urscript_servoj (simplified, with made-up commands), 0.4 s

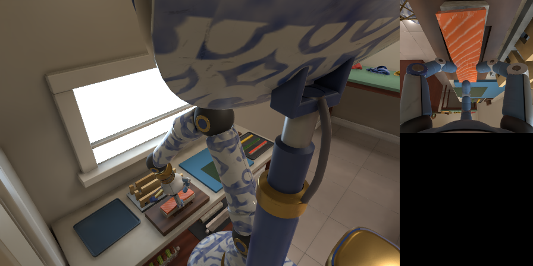R joints -4 20 10 124 -34 45 65, 428 -2 61, 3 -34 -94, 90 -40 17, 39, tips 0 -28 133, 24 14 133, -24 13 132. Torso joints 533. Base. Camera -149 341 798, 67 -52 -54, -62 -78 -1
servoj([-0.0755, 0.3521, 0.1725, 2.1612, -0.5910, 0.7813, 1.1361])
rq_move(185)
set_thumb([0.000, -0.028, 0.133])
set_index([0.024, 0.014, 0.133])
set_middle([-0.024, 0.013, 0.132])
set_torso([0.533])
set_base([0.000, 0.000, 0.0000])

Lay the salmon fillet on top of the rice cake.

servoj([-0.0690, 0.3391, 0.1748, 2.1427, -0.5595, 0.8202, 1.1259])
rq_move(188)
set_thumb([0.000, -0.026, 0.132])
set_index([0.023, 0.013, 0.132])
set_middle([-0.024, 0.013, 0.133])
set_base([0.000, 0.000, -0.0001])
